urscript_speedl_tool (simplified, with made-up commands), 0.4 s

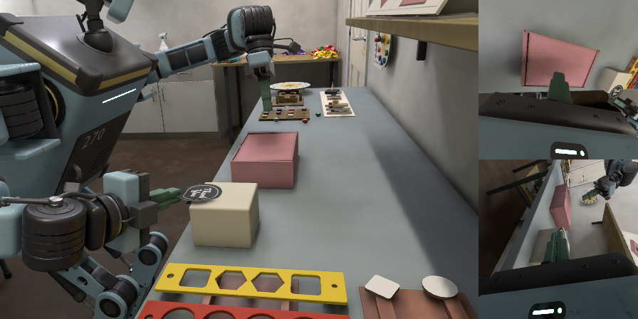R -133 269 551, 52 21 83, 11 -98 18, 0. L 57 199 873, 8 94 -33, -19 -31 -93, 0. Base. Camera 349, -2 36 93, 100 7 0

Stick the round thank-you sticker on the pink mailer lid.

right: speedl(in_tool([0.039, 0.098, 0.006, 0.00, -0.09, 0.07]), a=5)
right: rq_move(255)
left: speedl(in_tool([0.000, 0.000, 0.000, 0.00, 0.00, 0.00]), a=5)
left: rq_move(255)
set_base([0.000, 0.000, 0.000])
